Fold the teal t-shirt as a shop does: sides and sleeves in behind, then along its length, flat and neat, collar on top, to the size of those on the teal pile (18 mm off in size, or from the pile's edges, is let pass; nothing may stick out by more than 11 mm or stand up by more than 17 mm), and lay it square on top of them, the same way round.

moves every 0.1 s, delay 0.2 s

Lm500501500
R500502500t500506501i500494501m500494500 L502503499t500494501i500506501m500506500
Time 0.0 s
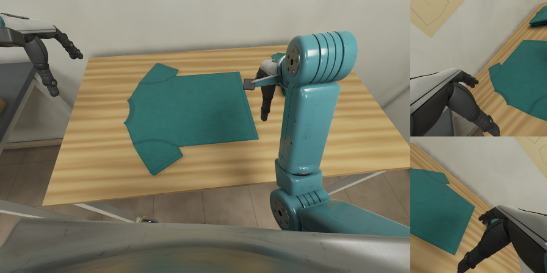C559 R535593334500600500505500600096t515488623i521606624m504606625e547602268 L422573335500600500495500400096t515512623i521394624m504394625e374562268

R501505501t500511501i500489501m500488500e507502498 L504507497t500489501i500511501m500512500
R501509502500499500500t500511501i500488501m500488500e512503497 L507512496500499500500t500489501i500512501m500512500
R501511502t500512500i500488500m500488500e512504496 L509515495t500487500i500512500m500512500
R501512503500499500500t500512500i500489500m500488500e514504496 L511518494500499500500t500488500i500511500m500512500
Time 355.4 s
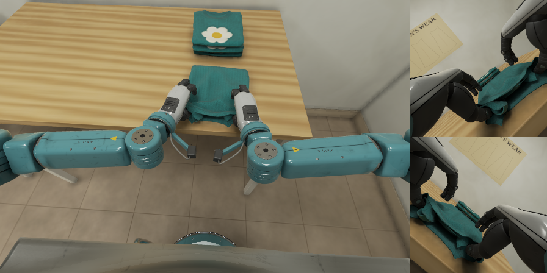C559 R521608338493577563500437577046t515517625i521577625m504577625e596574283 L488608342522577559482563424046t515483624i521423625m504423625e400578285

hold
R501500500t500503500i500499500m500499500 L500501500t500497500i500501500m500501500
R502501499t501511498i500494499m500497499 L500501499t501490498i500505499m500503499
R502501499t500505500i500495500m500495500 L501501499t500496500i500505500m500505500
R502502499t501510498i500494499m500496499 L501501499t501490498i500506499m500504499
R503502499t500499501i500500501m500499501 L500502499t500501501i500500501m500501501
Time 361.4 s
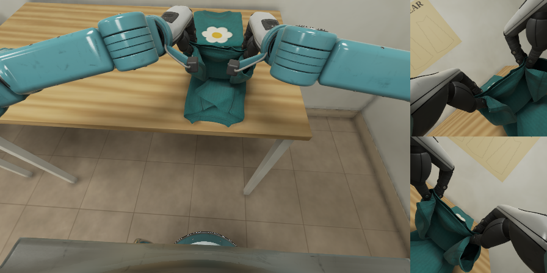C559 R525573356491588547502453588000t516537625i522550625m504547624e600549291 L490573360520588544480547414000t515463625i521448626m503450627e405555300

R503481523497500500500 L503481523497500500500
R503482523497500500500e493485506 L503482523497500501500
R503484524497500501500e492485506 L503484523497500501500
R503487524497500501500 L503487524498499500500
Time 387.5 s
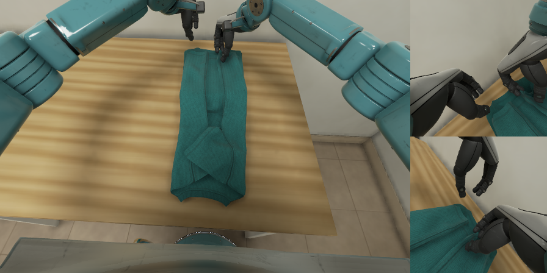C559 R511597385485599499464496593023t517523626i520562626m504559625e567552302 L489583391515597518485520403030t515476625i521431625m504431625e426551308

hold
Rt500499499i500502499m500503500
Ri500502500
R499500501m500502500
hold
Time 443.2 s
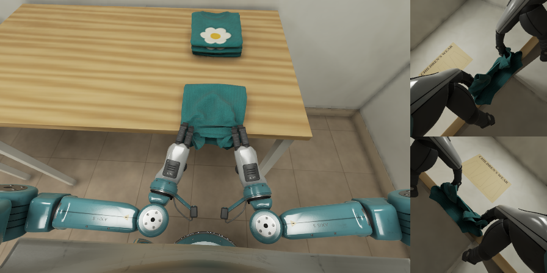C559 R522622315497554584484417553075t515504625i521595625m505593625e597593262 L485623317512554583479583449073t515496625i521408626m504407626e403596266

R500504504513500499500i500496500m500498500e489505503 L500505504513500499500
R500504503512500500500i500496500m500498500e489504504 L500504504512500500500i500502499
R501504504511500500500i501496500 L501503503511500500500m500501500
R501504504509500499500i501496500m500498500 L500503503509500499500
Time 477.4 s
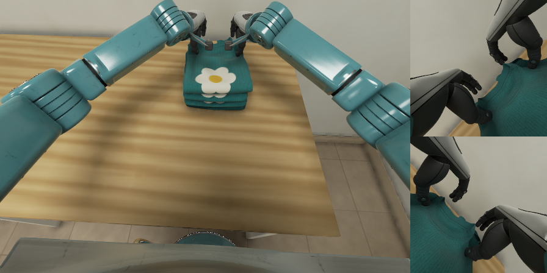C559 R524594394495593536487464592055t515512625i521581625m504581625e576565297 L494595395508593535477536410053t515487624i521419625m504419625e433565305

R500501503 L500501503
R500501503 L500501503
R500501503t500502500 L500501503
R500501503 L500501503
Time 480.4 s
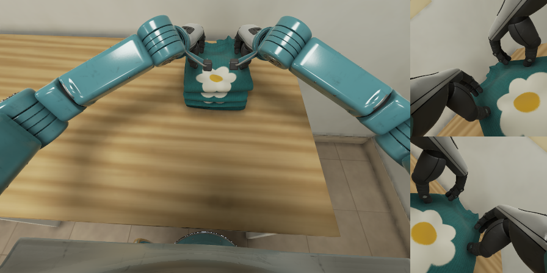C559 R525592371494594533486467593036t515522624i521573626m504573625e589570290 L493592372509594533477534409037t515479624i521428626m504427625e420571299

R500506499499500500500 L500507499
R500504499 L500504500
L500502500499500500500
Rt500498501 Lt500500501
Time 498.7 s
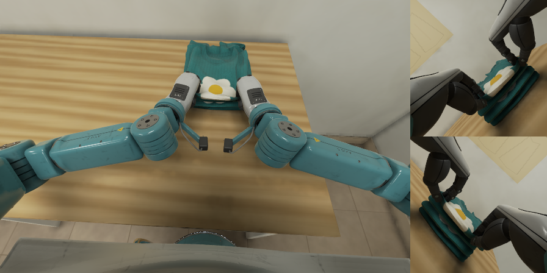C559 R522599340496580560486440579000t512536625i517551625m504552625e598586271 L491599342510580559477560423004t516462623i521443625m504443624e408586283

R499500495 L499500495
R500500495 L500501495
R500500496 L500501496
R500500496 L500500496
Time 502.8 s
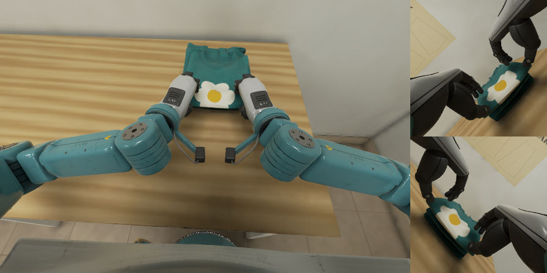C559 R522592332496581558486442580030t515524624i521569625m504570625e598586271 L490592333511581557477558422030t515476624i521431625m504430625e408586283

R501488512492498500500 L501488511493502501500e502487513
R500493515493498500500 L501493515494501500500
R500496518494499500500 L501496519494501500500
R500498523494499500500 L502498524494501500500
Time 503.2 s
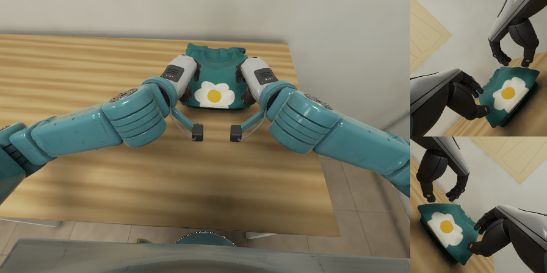C559 R522585335494586550484450585030t515524624i521569625m504570625e597580278 L490585336511586549474550417030t515476624i521431625m504430625e409580289

R500499527494499500500e497488511 L503499527494501501500
R500499530495499500500 L503499530494501501500
R500499531495499500500 L503499531494501501500
R500499531494499500500 L503499532495501500500
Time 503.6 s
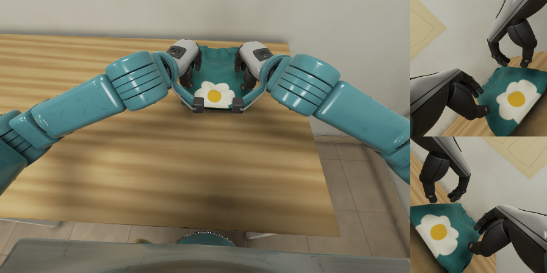C559 R522584344493591540482459590030t515524624i521569625m504570625e596576282 L491584346511591540473541413030t515476624i521431625m504430625e411576293

R500499531494499500500 L503499532495502500500
R501499530494499500500 L502499530494501500500e509486511
R501499528494499500500 L502499527494501501500
R501501525494499501500 L502501525494501501500
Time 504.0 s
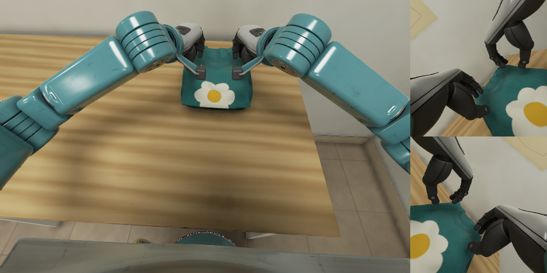C559 R522584358493595531480468593030t515524624i521569625m504570625e591571288 L493584359511594531470533410030t515476624i521431625m504430625e415572297

R501502523494499500500 L502502524494501501500
R501503522494499500500 L501503523494501501500
R501503521495499500500 L501504521495501500500
R501505519495500500500 L501504519495501500500
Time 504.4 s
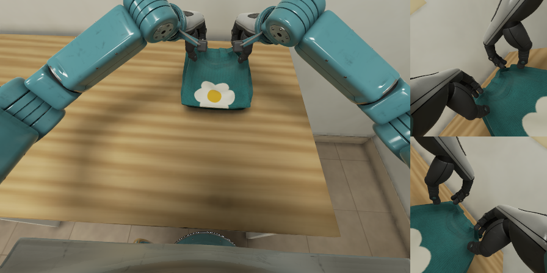C559 R522584368493597522479477595030t515524624i521569625m504570625e586567293 L493584370510597521469524408030t515476624i521431625m504430625e421566302

R501504518496500500500 L501504518496501501500
R501504516496499500500 L501503516496500501500
R501503514497499500500 L501504514496500501500
R501503511497500500500 L500503512497500500500
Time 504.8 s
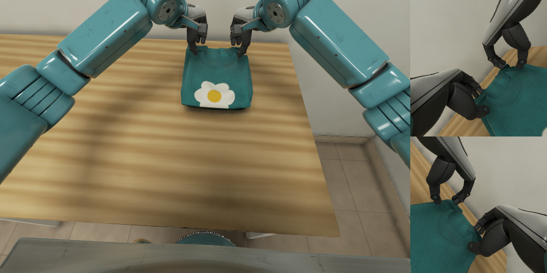C559 R523586377492599514478485596030t515524624i521569625m504570625e581563296 L494586378509599514467516407030t515476624i521431625m504430625e427563305

R501502509498500500500 L500503509498500500500
R500501505 L500501505
hold
L500500500
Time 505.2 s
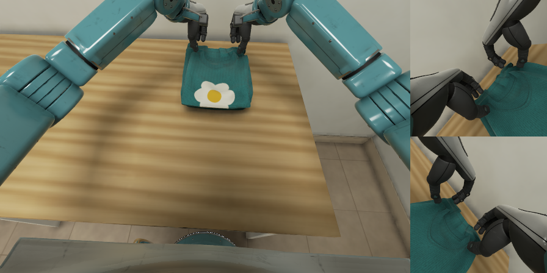C559 R523587381492599509477489597030t515524624i521569625m504570625e576561298 L494587383509599509467511406030t515476624i521431625m504430625e431560306

hold
Rt500499500i500501500 Lt500501500i500499500
R502501499499501500500e502496501 L499500500499500500500
R504501498498501500500m500501500 L498500500498499500500m500499500
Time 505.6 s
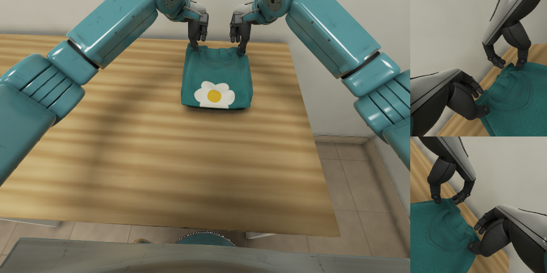C559 R523587382492599509477489597030t515524624i521569625m504570625e576560298 L494587383509599508467511406030t515476624i521431625m504430625e432560306

R505500497497501500500t500499500i500501500 L498500501497499501500i500499500
R505501496497502500500t500498500i500501500m500502500 L497502501497498501500t500502500i500499500m500498500
R506502496497503500500i500501500 L496502500496498500500i500499500
R506503496496503499500i500502500m500502500 L496503500496498500500i500498500m500498500
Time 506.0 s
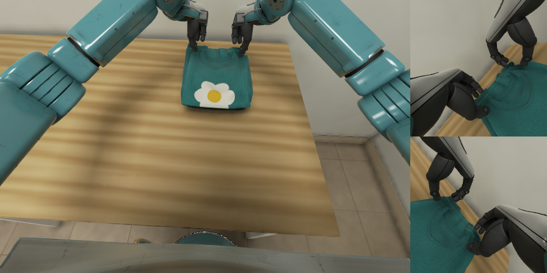C559 R525588381492600506478492597032t515523624i521570625m504571625e577560298 L493588384508600505468508406032t515476624i521430625m504430625e433559307

R506504496496502499500 L497504501496498501500
R506504497495503500500 L497505501495497501500
R505505497495503500500 L497505500494497501500
R503505498496503500500 L497505500495497501500
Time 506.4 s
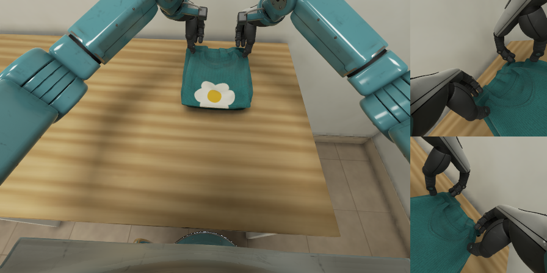C559 R527589379493600501482498598036t515522624i521572625m504573625e578559298 L492589384507600499471502404035t514478624i521428625m504428625e434558307

R502506499497502500500 L498506501496497500500
R501507500497502500500 L500507501496498500500
R500508500 L500508501
R500508500 L500508500
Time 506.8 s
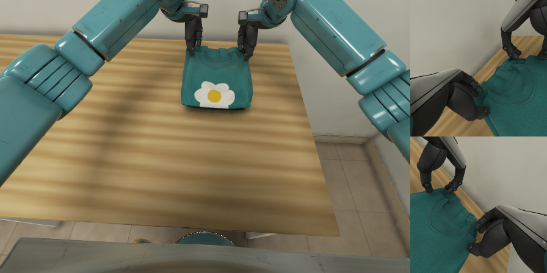C559 R529592378493600496486504599036t515522624i521573625m504573625e577559299 L491592384507599492475494403036t514478624i521427625m504427625e437556308

R500507500 L500508500
R500507500 L500508500
R500506500 L500507500
R500505500 L500505500
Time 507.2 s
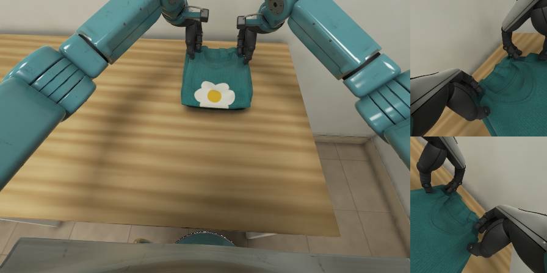C559 R529595378493600495487505599036t515522624i521573625m504573625e577560298 L491595384507599491476493403036t514478624i521427625m504427625e438557307

R500503500
hold
hold
hold
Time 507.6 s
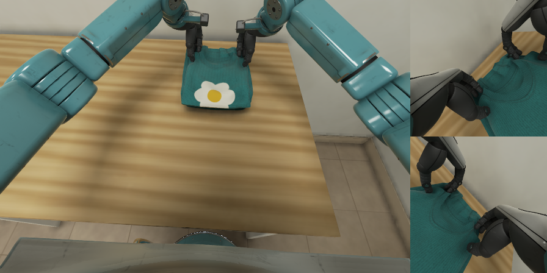C559 R528597378493600495487504599036t515522624i521572625m504573625e577562298 L491597384507599491476493403036t515478624i521427625m504427625e438558307

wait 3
R500500500498500500500m500499500 L500500500500499500500t501500500
R500499500496500501500t501510498i500494499m500496499 Lt501490498i499507499m500503499
Rt502521495i500487497m501492498 Lt502479495i499514497m500507498
R500500500t503528491i499482495m501490497 Lt503472491i499518495m501510497
Rt502522493i499485496m500491498 Lt502477492i500515495m501509497
Rt501514495i499490497m500493498 Li500510497m500507499
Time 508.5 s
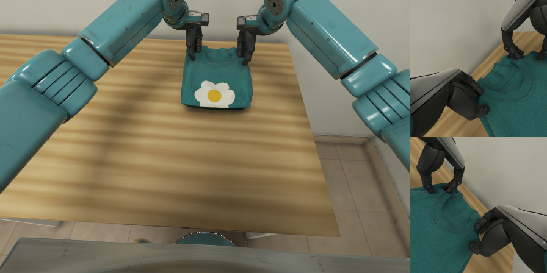C559 R529596378492599491487508599023t516530623i521567624m504569625e576560299 L491597384507599491477493403024t516470623i521433625m504430624e438558307

R500500499i500491498m500495499 L500500499t501490497i500509498m500505500
R500500499501500500500t501511496i500489497m500495499 Lt501490497m500504500
Rt501512496 Lt501489496i499512496m500504499
Ri500488496m500496500 Lt501488495i499513495m500505499
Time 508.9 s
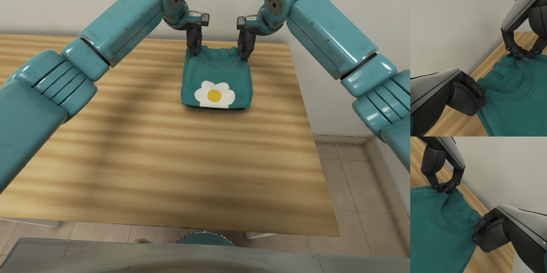C559 R528596378492599491487508599000t517544619i520559623m504559622e576561299 L491597383507599491476493403000t517455619i521441623m504440622e438558307

R500500499t501513495i500486495m500496500 Lt501490496i499513496
L500500499t501489495
R500500499501500500500t501514494i499485494m500497499 L500500499501500500500t502487494i500515494m500502500
Ri498484495m500497500 Lt502487495i500515494m500503500
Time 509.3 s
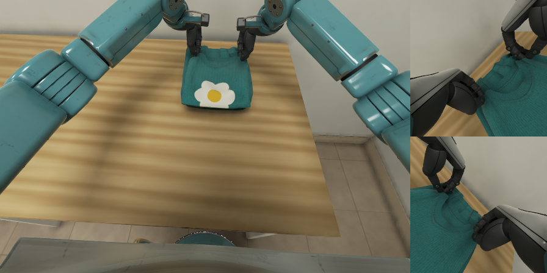C559 R528596377492599492487507599000t517545620i521559624m504555622e576561298 L491597383507599491476493403000t516454619i520441624m504445622e438558307

R499500500501500500500t501515493i498483494m500497499 Li500513495
R499500499501500500500t501516493 L500500499t502489495
R500500498501500500500t502517492i499482493m500497499 L500500499501500500500t503488495i499515494m500504499
R500500498501500500500 L500500498
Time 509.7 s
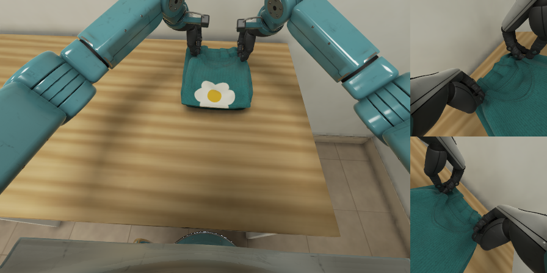C559 R528596377492599493487506599000t517545621i521559625m504552622e577562298 L491597383507599492476494403000t515450618i521445624m504446622e437559307

Rt501518492 Lt500512505i499497501m500496502
Rt501517493 Lt501502502i498504499m500499501
Rt501515493i497483493m500499500 Lt500512505i499499501m500498502
Rt501512495i497485495m500500501 Lt501500500i499504499m500501500
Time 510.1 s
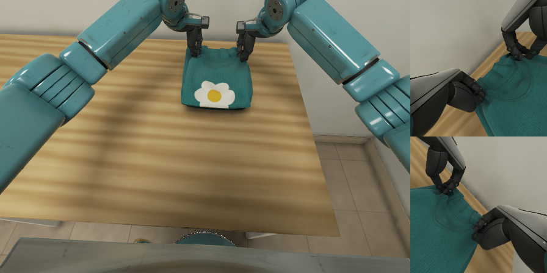C559 R528596377492600495487504599000t517546621i523558625m504550621e578562297 L491597382507600493476495403000t515451620i522445624m504446623e436560307

Rt501511496 Lt501495498i500505498m500502499
R500499501t501506498i499489496m500502501 L500499501t501496498i500503498m500501499
R500498502t501496501i499496498m500506502 L500498502t500504501i500498500m500497501
R500495501t500487502i500503499m500511502 L500496501t500512502i500493501m500492501
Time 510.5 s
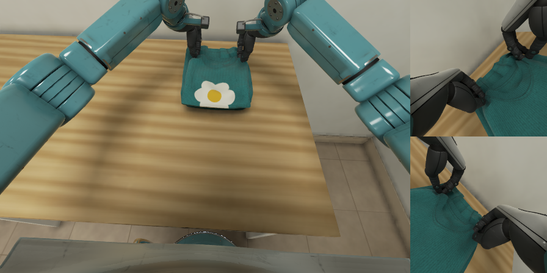C559 R528596377492600494487504599000t515546621i521558626m504550622e578562297 L491597382507600493476495403000t516456622i521446624m504445624e436560307

R500494500t500488503i499500500m500507502 L500494500t500510502i500495501m500495501
R499494500502500500500t500485502i500507500m500509501 L500494500501500500500t500511502i500492501m500493501
R499496501503500500500t500494501i500503501m500503501 L501495500503500500500t500505501i500497501m500497501
R498496501504500500500t500493500i500507500m500507500 L501496499505500500500t500507500i500493500m500494500
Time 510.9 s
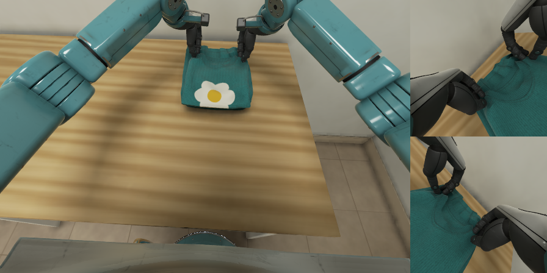C559 R528595377492600494487504599004t515539623i521558625m504558624e577561298 L491596383507600493476495403005t515462623i521442625m504441625e436559307

R497495500505500500500t500499500i500502500m500502500 L501495498505500499500t500502500i500498500m500498500
R497495500506500499500t500494500i500506500m500506500 L501494498506500499500t500507500i500494500m500494500
R498496500507500499500t500496500 L501494499507500500500t500505500
R499497499508500499500 L501496498508500500500
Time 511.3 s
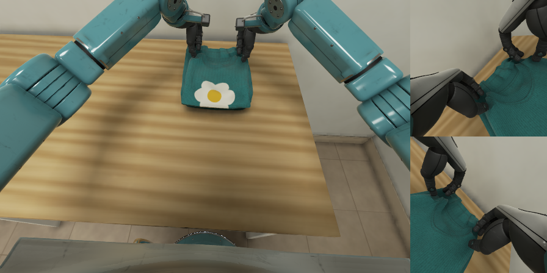C559 R527593378492600500487499599022t515529624i521565625m504565625e578562297 L491593383507600499476501403021t515471624i521435625m504435625e434560306

R499497499508500500500 L501497498508500500500
R498498498508500500500 L501498497508500499500
R499500496508500499500 L501499496509500499500
R499501494508500499500 L500501495509500500500
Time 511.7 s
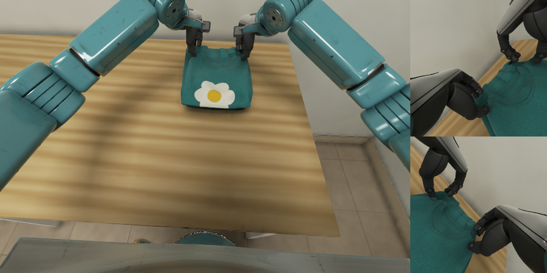C559 R527591378493599512487487598029t515525624i521569626m504569625e581564296 L492591382507599510477512404030t515475624i521431626m504431625e430563305

R500501494508500500500 L500501494508500500500
R500502495508500500500 L500502494507500499500
R499503496507500500500 L500503496507500499500
R500506498505500499500 L500505498505500500500
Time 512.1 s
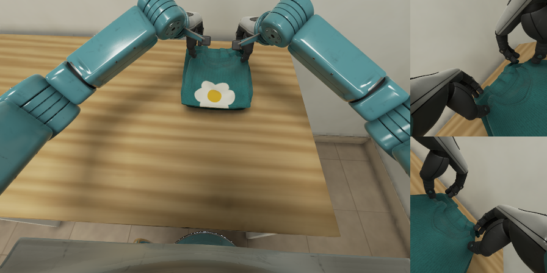C559 R526591376494597522487477596029t515525624i521569626m504569625e585568293 L492591381508597522477523406030t515476624i521431626m504431625e426567303

R500508500503500500500 L500508499503501500500
R500509501502500500500 L500509501502500500500
R500508501 L500509501502500500500
R500505500501500500500
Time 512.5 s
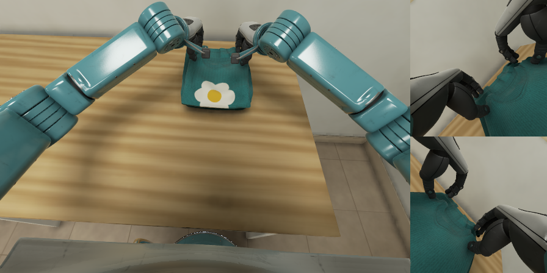C559 R526593376494595532487468594029t515525624i521569626m504569625e586572290 L492593380509595530476532408030t515476624i521431626m504431625e424571301

hold
hold
hold
Rt500499500
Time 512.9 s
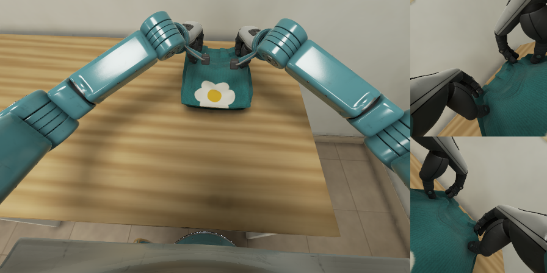C559 R526595376495594533487466593029t515525624i521569626m504569625e586573289 L492595380509594532476533409030t515476624i521431626m504431625e424572300

hold
L500500501
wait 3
R500501500 L500501500
R500502500t501499501 L500502500
R500503500 L500504500
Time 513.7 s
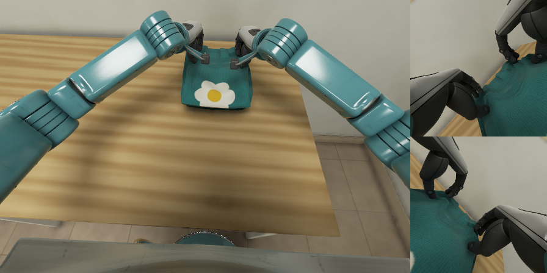C559 R526595376495594533487466593030t515524624i521569626m504569625e586573289 L492595381509594532476533409030t515476624i521431626m504431625e424572300

R500504500 L500504500
Rt500499500 L500504500t501501501
hold
R500501501 L500502502
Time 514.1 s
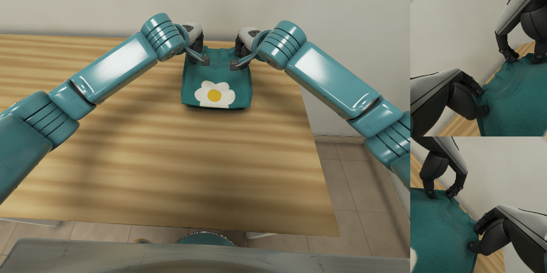C559 R526596376495594533487466593029t516525625i521569626m504569625e586573289 L492596381509594532476533409030t515475624i521431626m504431625e424573300

R499501503 L500502503
R499502504t500498500 L500502504
R499502505 L499502505
R500501505 L499502505
